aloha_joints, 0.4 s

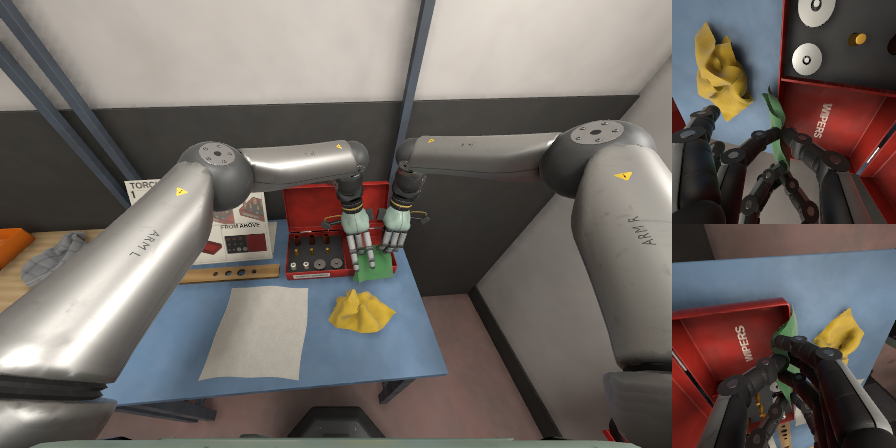R joints 104 21 -125 73 -65 36 -41, 585 -157 116, -22 15 -96, -98 -8 20, 0, tips 0 -7 145, 23 -1 145, 0 10 150, -23 -2 145. L joints 97 -5 -114 55 -67 34 -20, 578 -74 117, -18 -19 -96, 98 8 -20, 0, tips 0 8 146, 23 -78 145, 0 -10 148, -23 -78 145. Torso joints 790. Base. Head 0 45. Camera 139 -1 669, 70 0 -71, 0 -100 0
[1.693, -0.093, -1.993, 0.965, -1.176, 0.591, -0.341, 0.00, 0.000, 0.008, 0.146, 0.023, -0.078, 0.145, 0.000, -0.010, 0.148, -0.023, -0.078, 0.145, 1.814, 0.364, -2.181, 1.283, -1.133, 0.625, -0.711, 0.00, 0.000, -0.007, 0.145, 0.023, -0.001, 0.145, 0.000, 0.010, 0.150, -0.023, -0.002, 0.145, 0.790, 0.000, 0.000, 0.000, 0.000, 0.785]

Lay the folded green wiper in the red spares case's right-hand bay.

[1.661, -0.188, -2.103, 0.756, -1.155, 0.700, -0.427, 0.00, 0.000, -0.006, 0.140, 0.023, -0.078, 0.145, 0.000, 0.010, 0.139, -0.023, -0.078, 0.145, 1.771, 0.276, -2.227, 1.117, -1.120, 0.679, -0.771, 0.00, 0.000, 0.003, 0.140, 0.023, -0.001, 0.145, 0.000, -0.003, 0.145, -0.023, -0.004, 0.144, 0.790, 0.000, 0.000, 0.000, 0.000, 0.785]
